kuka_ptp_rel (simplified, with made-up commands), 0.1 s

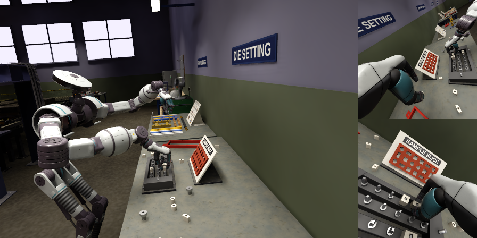R joints 111 55 -92 116 49 -62 62, 737 -173 936, 5 1 -100, 98 17 5, 4, tips 22 41 153, 24 74 155, 9 56 78. L joints 97 70 -46 113 93 -67 0, 686 296 1186, 15 -13 -98, -74 64 -20, 22, tips 22 -28 154, 22 -88 155, 9 -55 93. Torso joints 431. Base. Camera 1060 -1370 1497, -17 96 -22, 98 16 -8

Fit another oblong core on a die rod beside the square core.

R: GRIP(6.7)
R: SET_thumb({thumb_x -0.1, thumb_y -1.8, thumb_z 0.0})
R: SET_index({index_x -0.5, index_y 1.9, index_z 0.0})
L: GRIP(22.0)
